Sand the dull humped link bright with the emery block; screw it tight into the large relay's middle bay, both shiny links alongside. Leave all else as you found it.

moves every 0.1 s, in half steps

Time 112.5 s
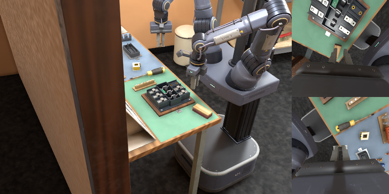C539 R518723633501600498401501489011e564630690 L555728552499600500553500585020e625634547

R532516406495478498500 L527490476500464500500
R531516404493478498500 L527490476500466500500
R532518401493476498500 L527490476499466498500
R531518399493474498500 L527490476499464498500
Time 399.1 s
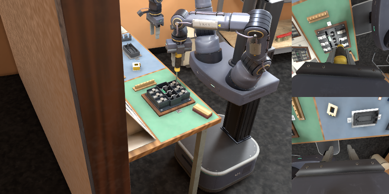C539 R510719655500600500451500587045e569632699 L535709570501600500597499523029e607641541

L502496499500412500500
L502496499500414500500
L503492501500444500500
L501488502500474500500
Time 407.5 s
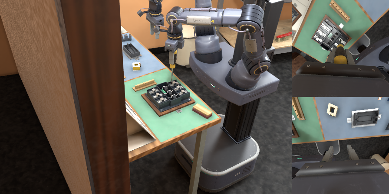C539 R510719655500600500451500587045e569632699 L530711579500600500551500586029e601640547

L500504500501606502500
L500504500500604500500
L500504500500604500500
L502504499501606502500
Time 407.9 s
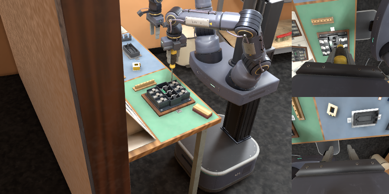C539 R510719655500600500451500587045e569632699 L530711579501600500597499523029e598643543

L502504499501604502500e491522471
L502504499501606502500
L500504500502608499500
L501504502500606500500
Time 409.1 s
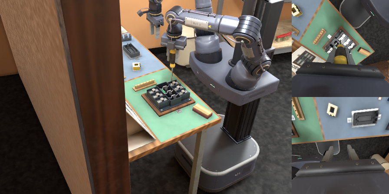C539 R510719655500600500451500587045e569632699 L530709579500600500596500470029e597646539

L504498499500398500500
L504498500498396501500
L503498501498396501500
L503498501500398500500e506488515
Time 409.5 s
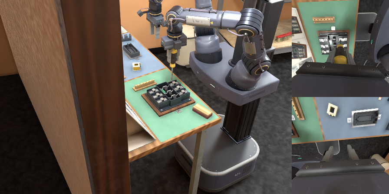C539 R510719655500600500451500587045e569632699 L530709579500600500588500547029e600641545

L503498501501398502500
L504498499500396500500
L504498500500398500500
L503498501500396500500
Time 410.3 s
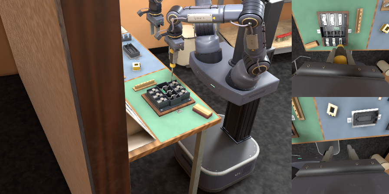C539 R510719655500600500451500587045e569632699 L530709579501600500451500587029e603636553

L501498502499396503500
L503500501500396500500
L501498502500396500500
L500498500500396500500
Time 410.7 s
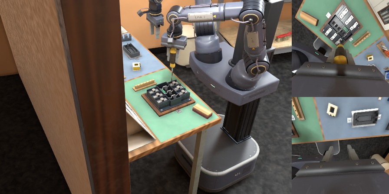C539 R510719655500600500451500587045e569632699 L530709579500600500403500526029e603634557

L500498500500398500500
L503498501500396500500
L502498499498402501500
L502498499499440503500
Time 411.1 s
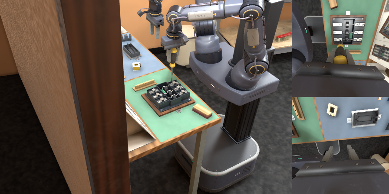C539 R510719656500600500451500587045e569632699 L530709579500600500413500451029e604633561

L502498499501480502500
hold
L503500501500500500500
hold
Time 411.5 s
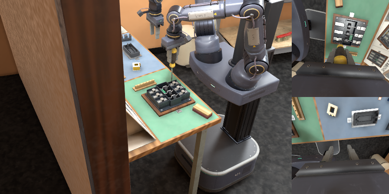C539 R510719655500600500451500587045e569632699 L530709579500600500418500443029e604633562

L503498501
L502498499
L502506499
L504512499500506500500
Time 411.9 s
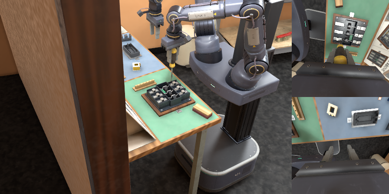C539 R510719656500600500451500587045e569632699 L530710580500600500417500444029e604633562

L504508499500544500500
L504504500500584500500
L504504499500602500500e494510474
L504504499500606500500
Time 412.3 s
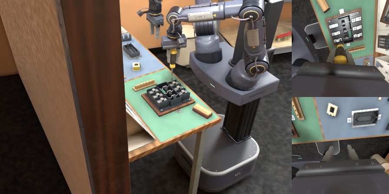C539 R510719656500600500451500587045e569632699 L530711580500600500400500492029e603634559

L504504499500604500500
L504504499500604500500
L503504497500606500500
L503504497500606500500
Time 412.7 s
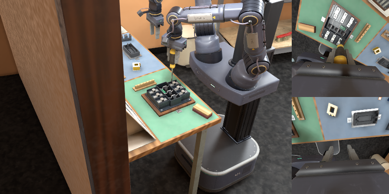C539 R510719656500600500451500587045e569632699 L530711579500600500425500566029e603636554

L503504497500604500500
L503504497500606500500
L501504497499608503500
L501504497499604503500e494514474
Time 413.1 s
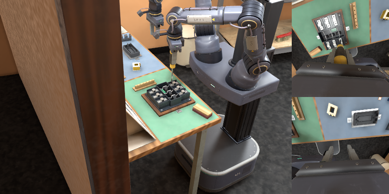C539 R510719655500600500451500587045e569632699 L530711579500600500495500600029e602638550

L501504497501604502500
L501504497500604500500
L502504499499606503500
L502504499501606502500
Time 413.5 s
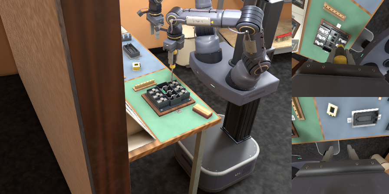C539 R510719655500600500451500587045e569632699 L530711579500600500568500574029e600641546

L500504500501606502500
L500504500500606500500
L500504500501606502500e487522473
L502504499501606502500
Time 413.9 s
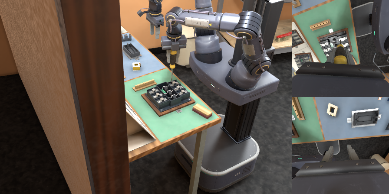C539 R510719655500600500451500587045e569632699 L530711579501600500600499504029e598644541

L502504499501606502500
L501504502500604500500
L501504502500608500500
L503504501503600501500
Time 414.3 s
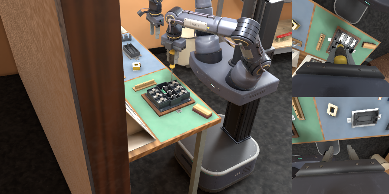C539 R510719655500600500451500587045e569632699 L530711579500600499572499431029e595649537

L502498499503560501500
L503490501500514500500e497506493
L503490501500460500500
L504494499500416500500
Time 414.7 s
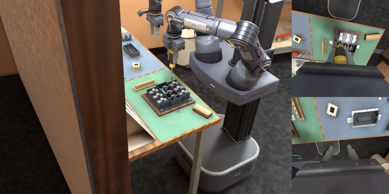C539 R510719655500600500451500587045e569632699 L530710579500600500563500423029e595649536

L504498499500400500500
L502498499500396500500
L502498499500398500500
L504498499500396500500
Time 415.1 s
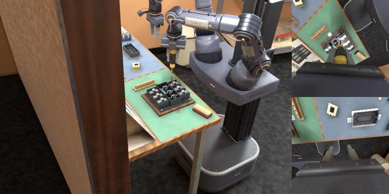C539 R510719655500600500451500587045e569632699 L530710579500600500599500489029e598644540

L504498500498396501500e509486518
L504498500498396501500
L502498499500396500500
L502498499500398500500
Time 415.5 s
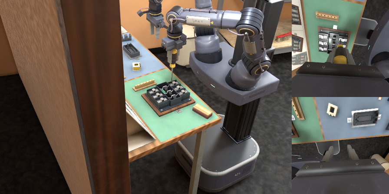C539 R510719655500600500451500587045e569632699 L530710579500600500577500563029e600641545

L503498501500396500500
L503498503501396502500
L503498501501396502500
L504498500500398500500
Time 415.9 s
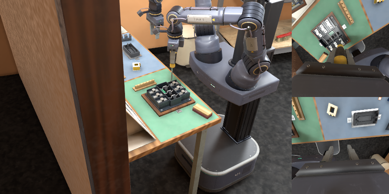C539 R510719656500600500451500587045e569632699 L530710579500600500510500600029e602638550

L503498501500394500500
L503498501500396500500e501494513
L503498501500398500500
L503498501500398500500
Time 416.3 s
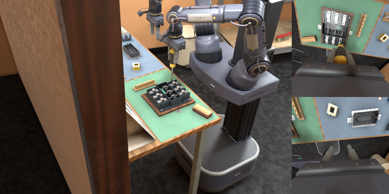C539 R510719655500600500451500587045e569632699 L530710579500600500435500576029e603636553

L501498502500396500500
L501498502500394500500
L500498500500396500500
L502498499499396503500
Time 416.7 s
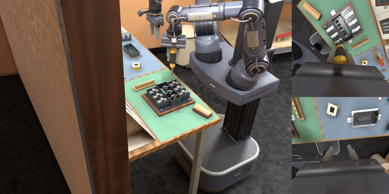C539 R510719656500600500451500587045e569632699 L530710579501600500400501506029e603634558

L502498499499398503500
L502498499500404500500
L500498500500440500500
L502500499500478500500
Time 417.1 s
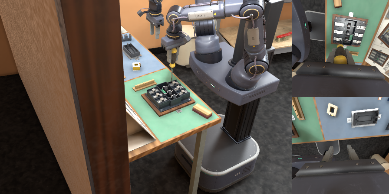C539 R510719656500600500451500587045e569632699 L530709579500600500417500445029e604633562

hold
hold
L503506501
L503512501500508500500
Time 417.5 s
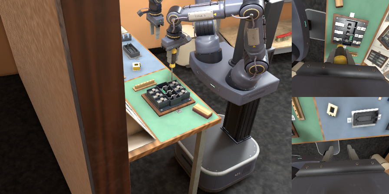C539 R510719656500600500451500587045e569632699 L530710579500600500418500443029e604633562

L503508501500544500500
L503504501500584500500
L504504499500602500500e496510474
L504504499500606500500
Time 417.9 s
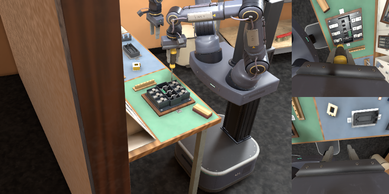C539 R510719656500600500451500587045e569632699 L530711580500600499400500492029e603634559

L503504497500606500500
L503504497500606500500
L503504497500604500500
L503504497501606502500
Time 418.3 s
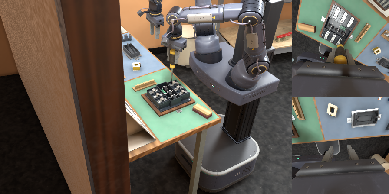C539 R510719656500600500451500587045e569632699 L530711579500600500425500566029e602636554

L503504497501606502500
L501504497498608501500
L501504497498606501500
L501504497501606502500e494514474
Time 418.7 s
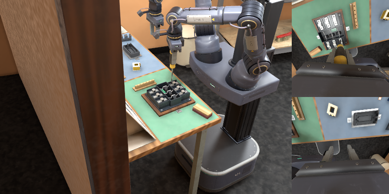C539 R510719656500600500451500587045e569632699 L530711579501600500494500600029e601638550

L501504497501606502500
L501504497501604502500
L502504499499604503500
L500504500499604503500
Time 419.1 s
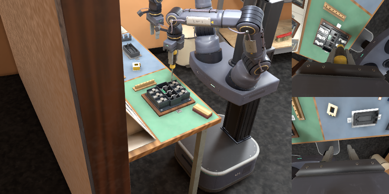C539 R510719655500600500451500587045e569632699 L530711579500600500567500574029e600640546

L500504500501608502500e488520475
L499504498501606502500
L500504500501606502500
L500504500501606502500
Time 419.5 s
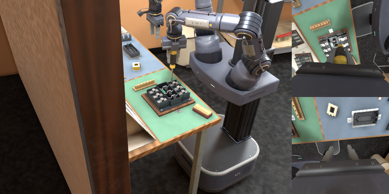C539 R510719655500600500451500587045e569632699 L530711579501600500600499503029e598644541

L500504500501606502500
L503504501501606502500e487526473
L503504501501606502500
L503504501502600499500
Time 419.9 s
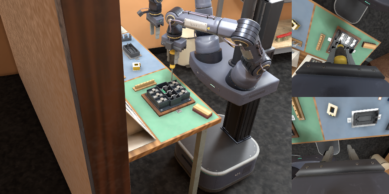C539 R510719655500600500451500587045e569632699 L530711579500600499572500431029e595649536

L502498499502560499500
L502490499502514499500
L503490501500460500500
L503494501498418501500
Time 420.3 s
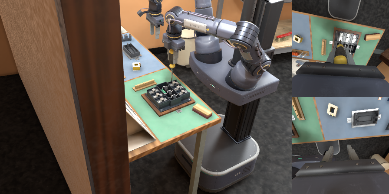C539 R510719655500600500451500587045e569632699 L530710579501600500563500423029e595650536

L504498499500402500500
L504498499500396500500
L502498499500394500500e511482517
L502498499498394501500
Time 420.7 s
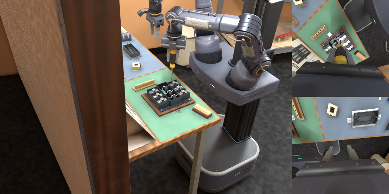C539 R510719655500600500451500587045e569632699 L530710579500600500599500490029e598645540

L504498499498398501500
L504498500500398500500
L503498501501398502500
L503498501500396500500
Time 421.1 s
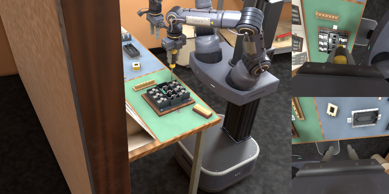C539 R510719655500600500451500587045e569632699 L530710579500600500577500563029e600641545

L504498500500396500500e506490515
L503498501500396500500
L503498501500396500500
L503498501500396500500
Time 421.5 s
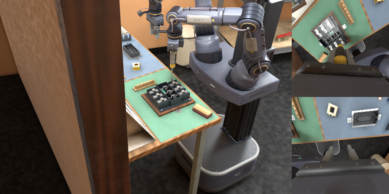C539 R510719655500600500451500587045e569632699 L530710579500600500509500600029e601638549

L503498501500396500500
L503498501500398500500
L503498501500396500500
L503498501499396503500
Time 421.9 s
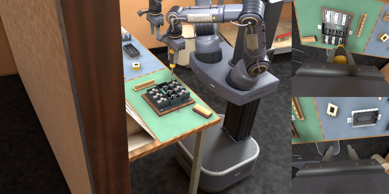C539 R510719655500600500451500587045e569632699 L530710579501600500435500576029e603636554

L501498502499396503500
L501498502500394500500
L500498500502396499500e498496512
L502498499500396500500
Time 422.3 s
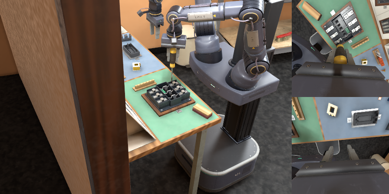C539 R510719656500600500451500587045e569632699 L530710579500600500400500507029e603634558

L502500499500396500500
L501498502498404501500
L501498502498440501500
L502498499501478502500
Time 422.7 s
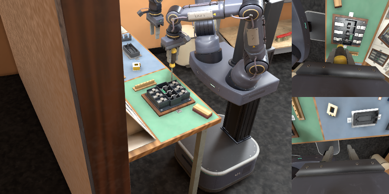C539 R510719656500600500451500587045e569632699 L530710580500600499417500445029e604633561

hold
L504498499500500500500
L503500501
L503506501
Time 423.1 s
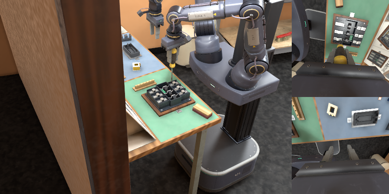C539 R510719655500600500451500587045e569632699 L530710580500600500418500443029e604633561

L504512499500508500500
L504508499500544500500
L504504499500584500500
L504504499500602500500
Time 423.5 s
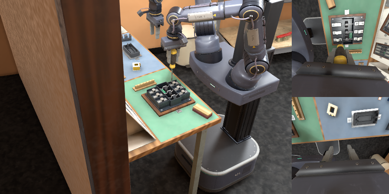C539 R510719656500600500451500587045e569632699 L530711580500600500404500473029e603634560

L504504499500604500500
L504504499500604500500e495510476
L504504499500606500500
L503504497500606500500
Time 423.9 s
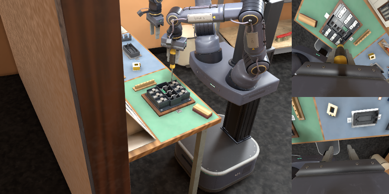C539 R510719656500600500451500587045e569632699 L530711579500600500413500550029e603635555

L503504497498604501500
L503504497498606501500
L503506497499608503500
L501504497501604502500
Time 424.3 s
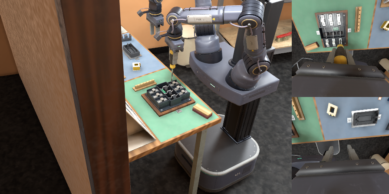C539 R510719656500600500451500587045e569632699 L531711579500600500475500597029e602637551

L501504497500606500500e490516476
L501504497498608501500
L501504497499608503500
L501504497501606502500
